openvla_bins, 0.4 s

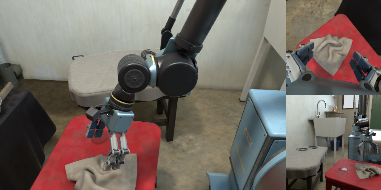R -117 161 665, -37 85 37, -49 -52 70, 120. Camera 1084, 0 -80 -60

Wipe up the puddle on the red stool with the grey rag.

122 148 139 128 128 128 255
